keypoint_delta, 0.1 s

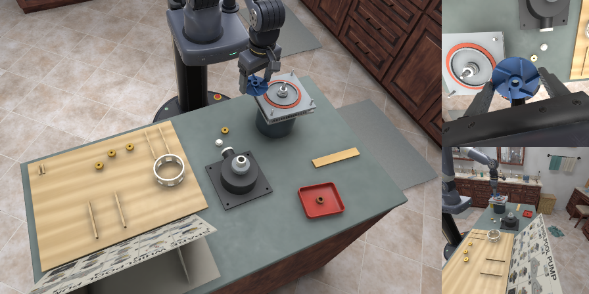R 124 688 681, -1 100 -1, -82 -1 -57, 80. Base. Camera 1782, 3 83 55, 100 -3 0

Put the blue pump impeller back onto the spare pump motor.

R557490521492498506510500498 B500500500
